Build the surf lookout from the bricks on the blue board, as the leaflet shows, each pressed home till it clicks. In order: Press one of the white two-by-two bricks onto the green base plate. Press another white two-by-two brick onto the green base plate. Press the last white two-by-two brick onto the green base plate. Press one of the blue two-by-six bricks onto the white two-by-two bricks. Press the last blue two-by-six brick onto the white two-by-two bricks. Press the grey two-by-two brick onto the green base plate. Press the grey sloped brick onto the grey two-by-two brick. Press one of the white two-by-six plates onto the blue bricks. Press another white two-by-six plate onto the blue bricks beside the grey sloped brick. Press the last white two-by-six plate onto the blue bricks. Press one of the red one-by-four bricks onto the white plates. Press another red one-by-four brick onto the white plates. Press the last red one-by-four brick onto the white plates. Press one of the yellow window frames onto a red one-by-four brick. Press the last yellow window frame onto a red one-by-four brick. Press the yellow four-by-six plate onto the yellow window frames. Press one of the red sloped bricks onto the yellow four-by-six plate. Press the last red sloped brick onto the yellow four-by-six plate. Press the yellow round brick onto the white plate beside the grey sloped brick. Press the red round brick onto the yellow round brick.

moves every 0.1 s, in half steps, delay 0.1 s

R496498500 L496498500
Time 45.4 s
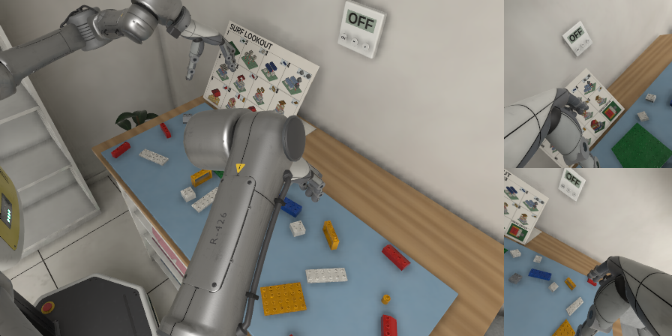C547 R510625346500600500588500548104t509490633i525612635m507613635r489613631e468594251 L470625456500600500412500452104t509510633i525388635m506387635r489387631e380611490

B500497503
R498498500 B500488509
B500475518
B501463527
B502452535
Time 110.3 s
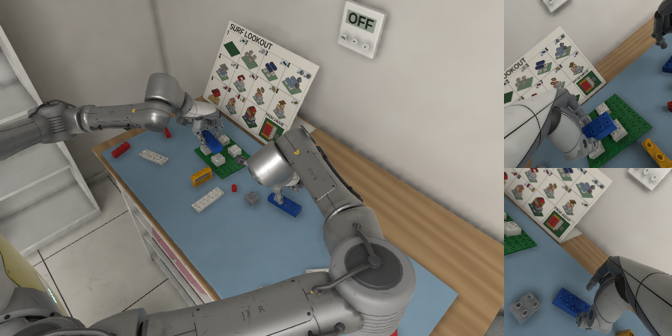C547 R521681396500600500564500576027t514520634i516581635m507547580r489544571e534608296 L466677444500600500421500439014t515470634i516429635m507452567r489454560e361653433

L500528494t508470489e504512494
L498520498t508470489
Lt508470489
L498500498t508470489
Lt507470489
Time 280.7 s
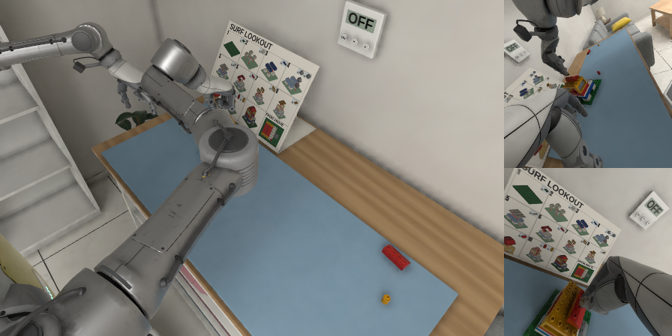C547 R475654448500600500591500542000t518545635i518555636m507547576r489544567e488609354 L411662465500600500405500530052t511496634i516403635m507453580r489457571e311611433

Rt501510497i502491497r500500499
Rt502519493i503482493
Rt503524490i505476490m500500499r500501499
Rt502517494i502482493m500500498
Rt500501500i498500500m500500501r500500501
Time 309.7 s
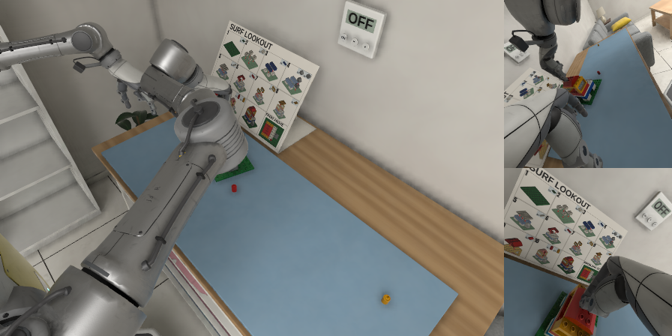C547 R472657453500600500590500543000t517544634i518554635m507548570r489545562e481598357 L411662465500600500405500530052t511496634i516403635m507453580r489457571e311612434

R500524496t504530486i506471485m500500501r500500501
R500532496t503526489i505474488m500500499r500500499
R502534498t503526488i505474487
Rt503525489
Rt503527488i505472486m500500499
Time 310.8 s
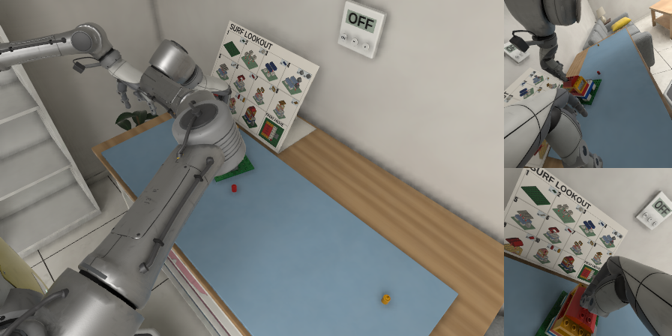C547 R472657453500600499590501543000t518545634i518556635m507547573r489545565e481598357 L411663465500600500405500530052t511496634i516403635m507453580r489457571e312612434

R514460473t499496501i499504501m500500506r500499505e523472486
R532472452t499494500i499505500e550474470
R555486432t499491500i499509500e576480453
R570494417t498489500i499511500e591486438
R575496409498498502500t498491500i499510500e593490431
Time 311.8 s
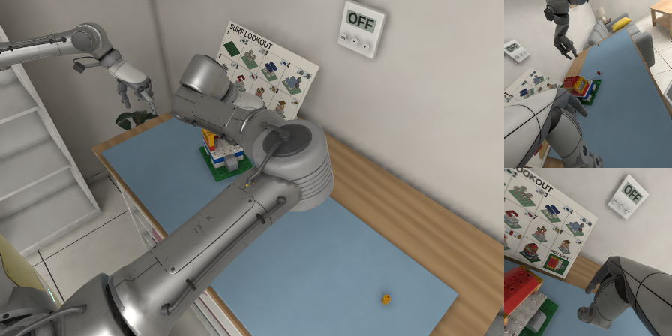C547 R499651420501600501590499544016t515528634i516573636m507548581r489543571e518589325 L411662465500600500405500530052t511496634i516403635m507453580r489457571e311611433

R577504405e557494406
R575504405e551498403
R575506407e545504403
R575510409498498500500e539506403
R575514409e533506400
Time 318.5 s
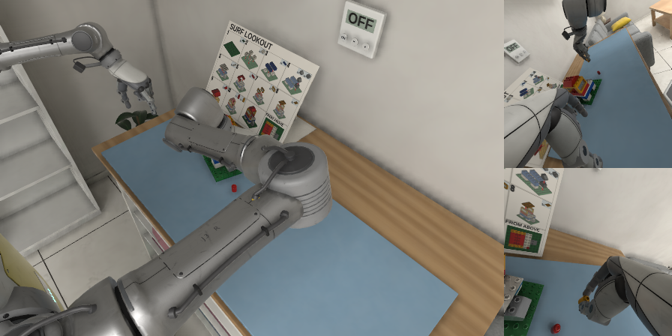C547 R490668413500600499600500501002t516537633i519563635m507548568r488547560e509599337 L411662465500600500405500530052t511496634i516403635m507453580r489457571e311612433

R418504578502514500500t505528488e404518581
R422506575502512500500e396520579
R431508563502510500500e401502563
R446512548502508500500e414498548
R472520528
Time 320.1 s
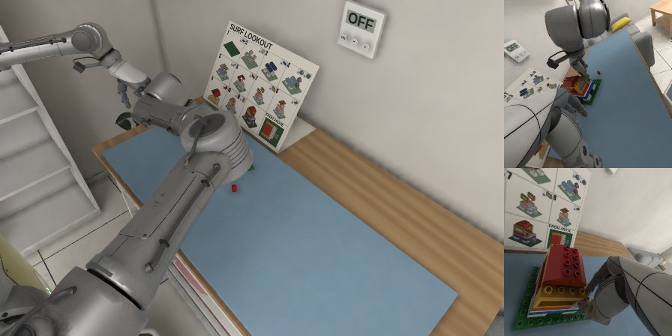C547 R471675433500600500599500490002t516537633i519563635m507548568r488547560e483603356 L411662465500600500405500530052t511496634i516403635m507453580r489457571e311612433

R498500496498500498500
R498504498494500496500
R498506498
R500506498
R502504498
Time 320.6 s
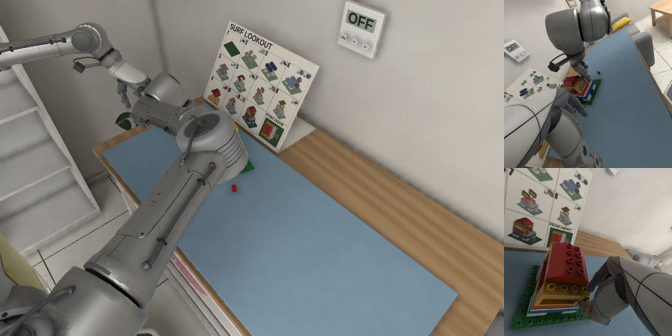C547 R470677433502600497599498490002t516537633i519563635m507548568r488547560e481604358 L411663465500600500405500530052t511496634i516403635m507453580r489457571e311612434

hold
R500498498
R498498498
R496498498
R496498494
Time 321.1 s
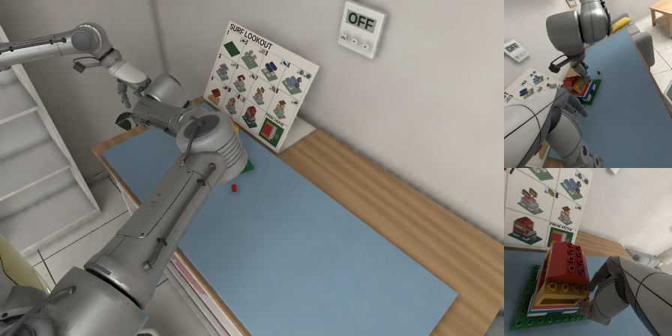C547 R470677433502600497599498490002t516538633i519563635m507548568r488547560e480605358 L411662465500600500405500530052t511496634i516403635m507453580r489457571e311612434

R499498492t506525490i503476489
R503498492t505517495i501484494m500500499
R504498494t505512497i500489496
R504498496t505512496
R502504498t506513496
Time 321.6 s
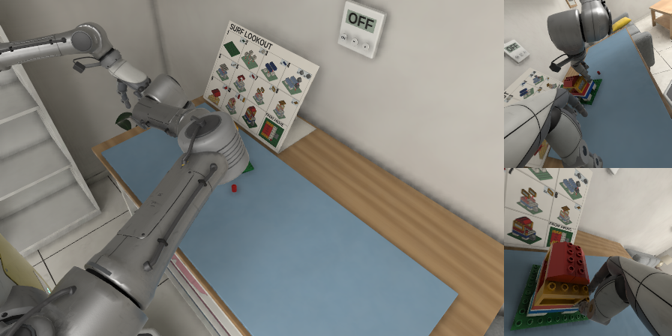C547 R471677432502600497599498490003t516537634i517563635m507548567r488547560e481605357 L411662465500600500405500530052t511496634i516403635m507453580r489457571e311612433

R500508500t506514496i502488496m500500501
R498512498t505515495i502486495
R498516498t506518494i503482494
Rt506521492i504479492
R500512498t506524491i504477490
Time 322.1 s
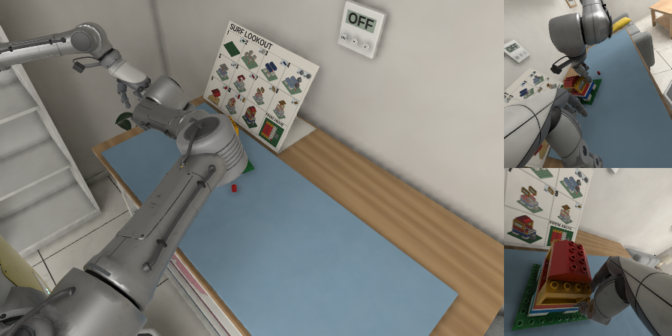C547 R471678432502600497599498490002t516537633i517563635m507548568r488547560e480606358 L411662464500600500405500530052t511496634i516403635m507453580r489457571e311612434

Rt507526489i505474488
Rt507528488i503473487
Rt505521492i499478490
R498504494t502508498i503492498
R499498492t500501500i503500500
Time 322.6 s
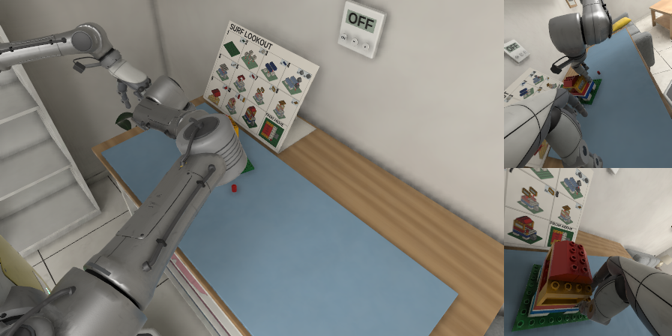C547 R471678432502600497599498490001t516537633i523562635m507548568r488547560e480606358 L411662465500600500405500530052t511496634i516403635m507453580r489457571e311612434

R500498494t500499500i500501500
Ri501501500
Rt500500499i501501500
R500498496t500498499i501503500
Rt499493500i499508500m500499503r500499503
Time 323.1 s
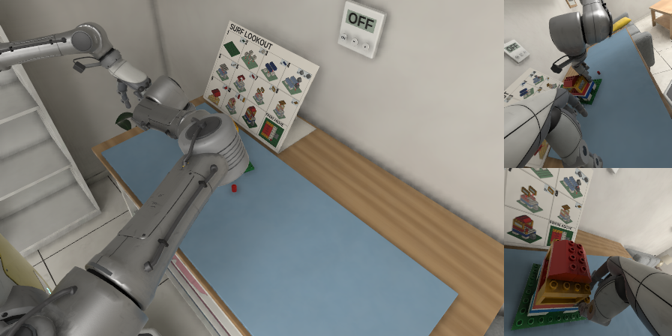C547 R471678432502600497599498490005t516535633i523564635m507548568r488547560e481606357 L411662465500600500405500530052t511496634i516403635m507453580r489457571e311612434

Rt499492500i497510500m500499507r500499505
Rt499495501i496508501m500498508r500499506
R500494496i497503501m499500507r500499506
R503480490500498500500i497500500m499500505r501499505
R507468484500496500500r501498504
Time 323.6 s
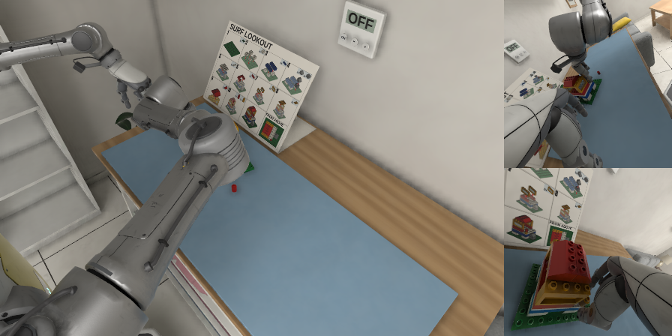C547 R471677432502600497600498491016t515528634i518574636m507547578r489545569e482605357 L411662465500600500405500530052t511496634i516403635m507453580r489457571e311612434

R516470473500492500500m500500502e529472484
R525482462502488502500i499500500
R534500448502484502500r500500501
R539516439502482502500
R543530431502478502500
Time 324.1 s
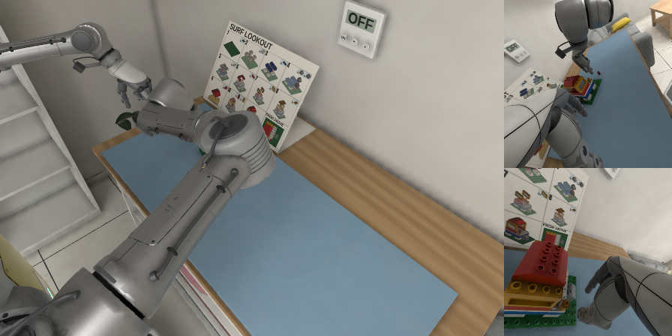C547 R477674422501600499600499502016t515528634i517574635m507547580r489544571e496600348 L411662465500600500405500530052t511496634i516403635m507453580r489457571e311612434

R545534429502478502500e574504441
R536528440502482502500
R525520460500488502500
R512510479500494502500
hold
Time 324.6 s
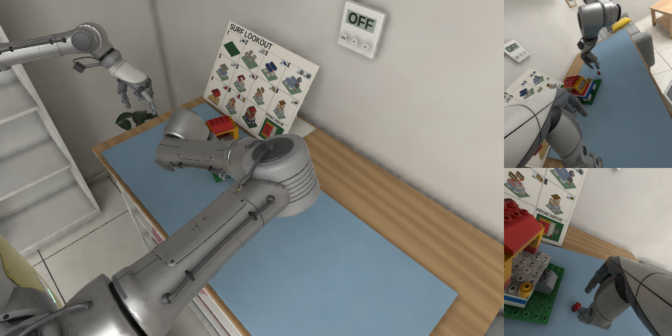C547 R485681410500600500599500516016t515528634i517574635m507547580r489544571e510600337 L411662465500600500405500530052t511496634i516403635m507453580r489457571e311612433

hold
hold
R500516498
R502536498t500502500i499499500
R502544498t501505500i500495500
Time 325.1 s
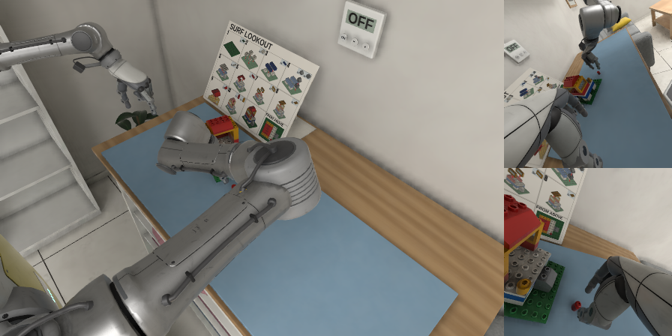C547 R485685409500600500599500516016t515528634i517574635m507547580r489544571e510603337 L411662465500600500405500530052t511496634i516403635m507453580r489457571e311612433

R500536498500500500500i500495500
R498520498t501504500i500495500
Rt500504500i500495500
R500500496i500495500
Rt501504500i501495500
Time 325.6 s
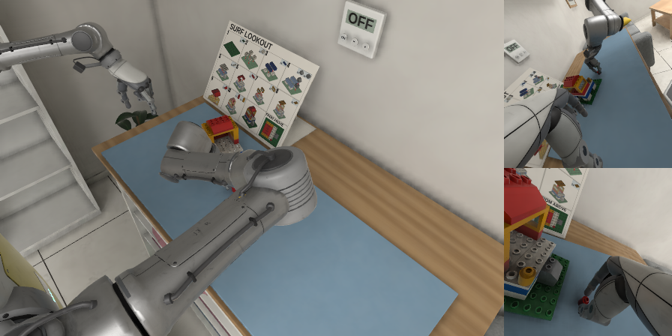C547 R485690410500600500599500516005t516535634i517566636m507547580r489544571e509607338 L411662465500600500405500530052t511496634i516403635m507453580r489457571e311612433

Rt501504500i501494500
R500496498t500504499i501494498
R496482504500498500500t501516494i502483493m500500498r500500497e491486507
R489466513500494500500t503527489i505474488m500500496
R478450532500488500500t503531487i505472487r500500497
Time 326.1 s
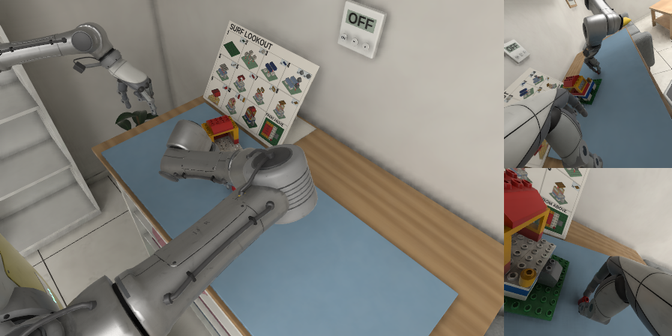C547 R484687411500600500598500518002t516537634i517562635m507547578r489544569e508604339 L411663465500600500405500530052t511496634i516403635m507453580r489457571e311613434

R466440550500482500500t503530487m500500497r500500497
R457434561500478500500t503530487m500500497r500500497
R455436563502478500500t503529487i504471486m500500497r500500497e457468533
R458444559502480500500t503529488i504471486m500500497r500500497
R464456552502482500500t503528488m500500497r500501497
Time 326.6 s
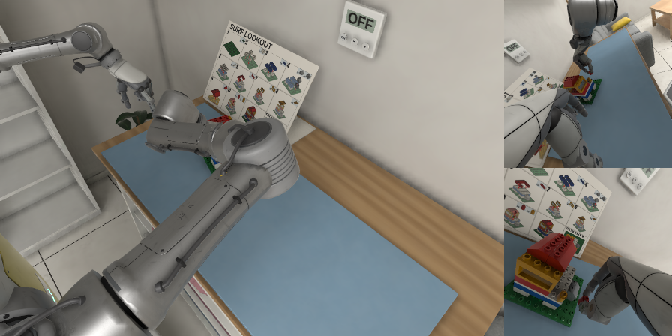C547 R474672426500600500594500535001t517538634i519563635m507547573r490544565e499596346 L411662465500600500405500530052t511496634i516403635m507453580r489457571e311612433

R475482534502486500500t503529488m500500497r500501497
R487498519502492500500t504529488m500500497
R494506506t503529488m500501497r500501498
Rt503529488
Rt503529488r499501499
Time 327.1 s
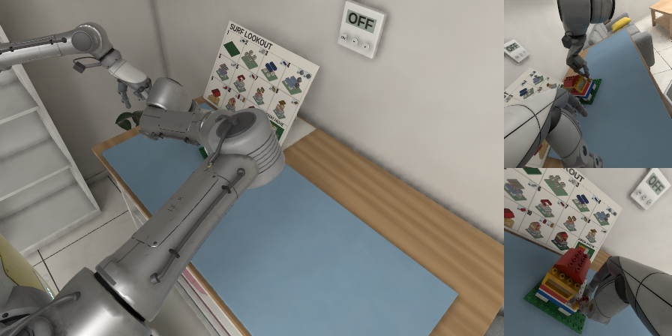C547 R471670432500600500591500541002t516538634i518563635m507548568r489546561e496596348 L411662465500600500405500530052t511496634i516403635m507453580r489457571e311612434

Rt504529487r499501499
Rt504529487
R500502498498500498500t504529487
R500506498498500496500t504529488
R500506498498500496500t504529488
R500506498t504529488
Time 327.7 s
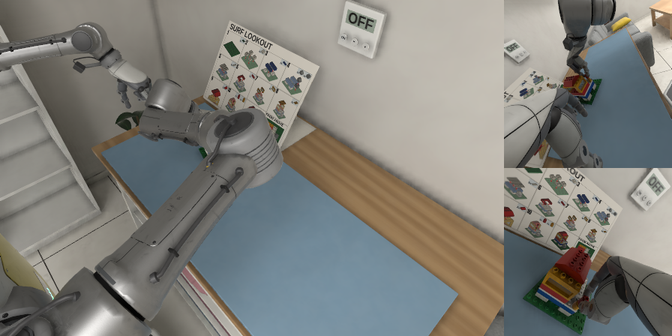C547 R471671432502600499591499541002t516538634i518563635m507548568r488546560e495597349 L411662465500600500405500530052t511496634i516403635m507453580r489457571e311612433

Rt504529488
R500502498t504529488
R498502498t504529488
R496502496t504529487
Rt504529488
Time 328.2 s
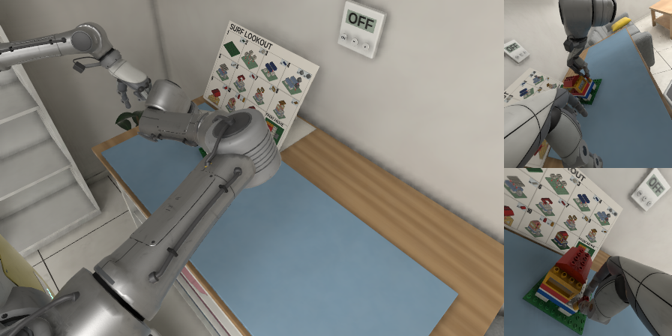C547 R471672432502600499591499541002t516538634i518563635m507548568r488546560e494597349 L411662465500600500405500530052t511496634i516403635m507453580r489457571e311612434

R500500494t504529488
R503500492t504529488
R504500494t504529488
R504500498t504529488
Rt504529487
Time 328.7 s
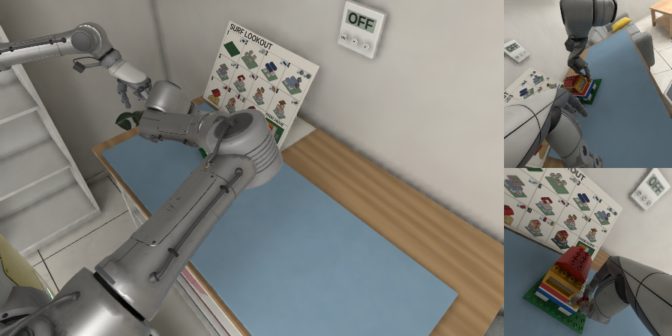C547 R471672432502600499591499541002t516538634i518563635m507548568r488546560e495597349 L411662465500600500405500530052t511496634i516403635m507453580r489457571e311612434

R500504500t504529487
R498510498t504529487
R498514498t504529488
R498516496t504529488
R500516498t504529488
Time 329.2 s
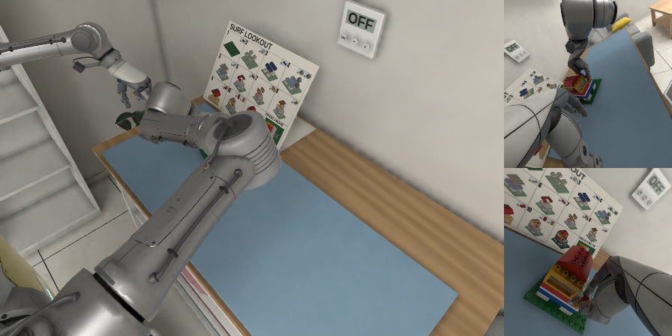C547 R471673432502600499591498541002t517538634i518563635m507548568r488546560e494598349 L411662464500600500405500530052t511496634i516403635m507453580r489457571e311612434

R500516498t504528488
Rt504528488
Rt504528488
R500514498t502522492i504477491
R500506498t501508498i501492498
R500500496t500499500i500501500e498494500
R500498496
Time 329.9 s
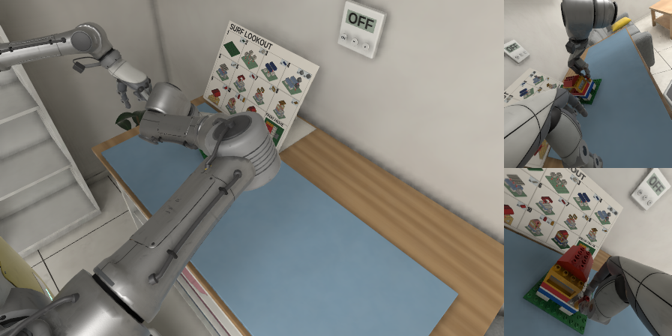C547 R471673432502600499591498541003t516537634i517564636m507548568r488546560e494598349 L411662465500600500405500530052t511496634i516403635m507453580r489457571e311612434

hold
Rt500500499i500501500
Rt500498500i500503500
Rt499494500i499507500m500500502r500499503
Rt499493500i499508499m500497505r500499506
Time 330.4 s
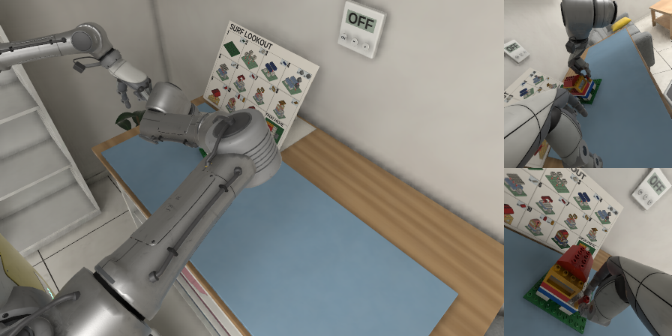C547 R471673432502600499591499541007t516534634i517567636m507548568r488546560e494597349 L411662465500600500405500530052t511496634i516403635m507453580r489457571e311612434

Ri499505500m500499507
Rt500498500m500500504r501499506
Rm500500502r501499505
R502496494t500500501m500500502r500498504
R511488483r500499503
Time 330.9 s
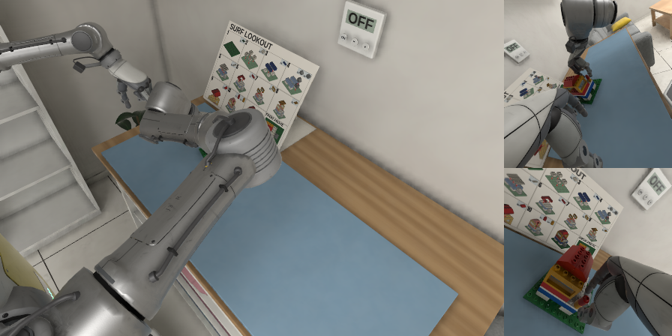C547 R471673432502600499591499541016t515528634i516574636m507547575r489544569e495597349 L411662465500600500405500530052t511496634i516403635m507453580r489457571e311612433

R522476468m500500502
R538466447502500502500m500500502
R551460428t500499500i500501500m500500502
R560462416t499495500i500504500m500500502e569464429
R562468414500500502500t499492500i500508500m500500502e566466425
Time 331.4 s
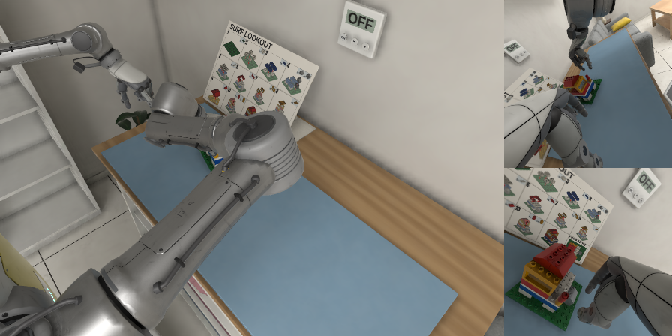C547 R480666420501600500591499541016t515528634i516574636m507546578r489543571e508590337 L411662465500600500405500530052t511496634i516403635m507453580r489457571e311612433

R562478416t499490500i500510500m500501502e562478424
R558488420t498489500i500511500e556486426
R545498437t498490500i500510500
R531502456
R516502477
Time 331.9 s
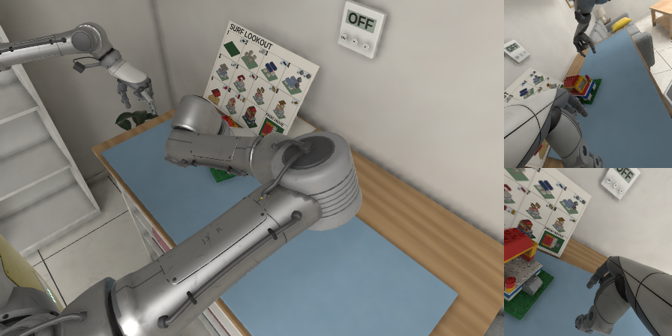C547 R493662401501600501591499541039t512513635i516590636m507547580r489543571e521586320 L411662464500600500405500530052t511496634i516403635m507453580r489457571e311612433

hold
R500498496500500502500
hold
hold
hold
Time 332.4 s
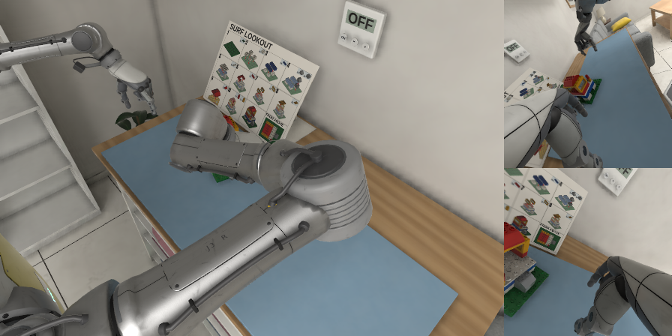C547 R494662400500600500591500541042t512511634i516591636m507547580r489543571e522586318 L411662465500600500405500530052t511496634i516403635m507453580r489457571e311612434

hold
hold
hold
hold
hold
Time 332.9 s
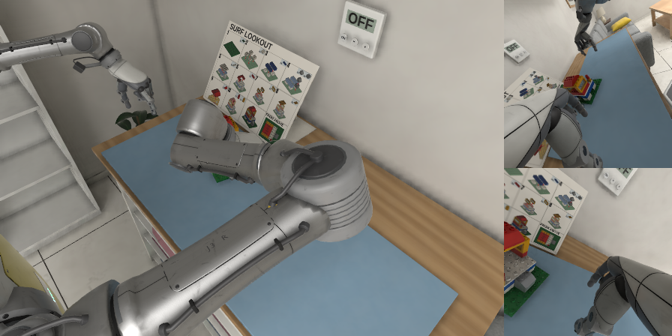C547 R494662400500600500591500541042t512511634i516591636m507547580r489543571e521587319 L411662465500600500405500530052t511496634i516403635m507453580r489457571e311612434

hold
hold
hold
hold
hold
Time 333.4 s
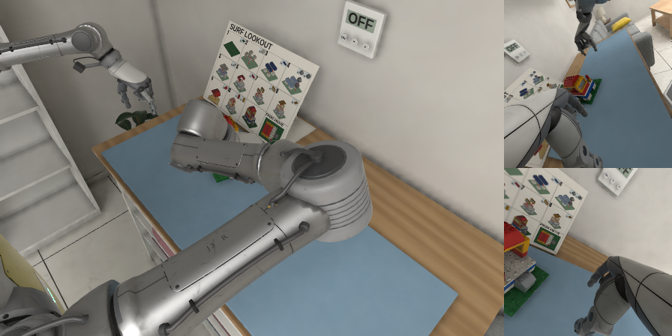C547 R494662400500600500591500541042t512511634i516591636m507547580r489543571e521587319 L411662465500600500405500530052t511496634i516403635m507453580r489457571e311612433

done
